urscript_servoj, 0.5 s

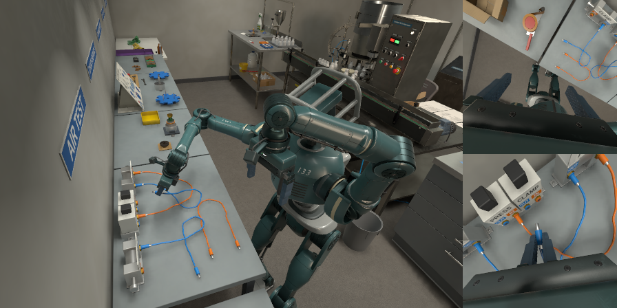R joints 101 63 -103 108 -112 84 86, 501 -362 141, 33 -28 -90, -64 -77 1, 11. L joints 160 17 -130 71 -28 107 -142, 392 139 501, 0 0 -100, 0 -100 0, 110. Torso joints 402. Base. Camera 777 482 952, -50 -64 -58, -81 59 5
servoj([1.7583, 1.1061, -1.7971, 1.8918, -1.9601, 1.4618, 1.5065]) # right
rq_move(228) # right
servoj([2.7908, 0.3027, -2.2657, 1.2330, -0.4834, 1.8663, -2.4728]) # left
rq_move(0) # left
set_torso([0.402])
set_base([0.000, 0.000, 0.0000])

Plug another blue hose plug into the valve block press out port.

servoj([1.6110, 0.9242, -1.8245, 1.6867, -2.0096, 1.1861, 1.2527]) # right
rq_move(255) # right
servoj([2.7925, 0.3082, -2.2672, 1.2480, -0.4838, 1.8565, -2.4693]) # left
set_torso([0.405])
